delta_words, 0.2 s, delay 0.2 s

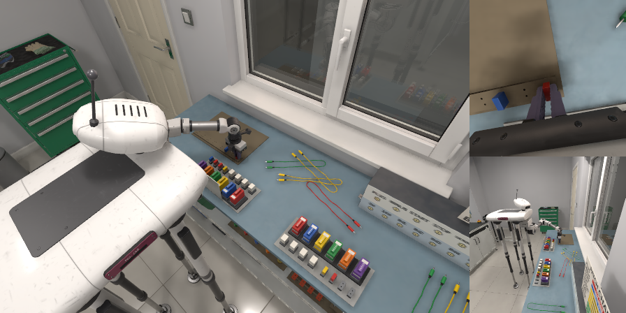R -98 1093 973, 1 100 0, 73 -1 -69, 11. Base. Camera 1127, -8 75 66, 99 10 0

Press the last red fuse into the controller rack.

R right 3 up 33 near 5 close 11 B500500500
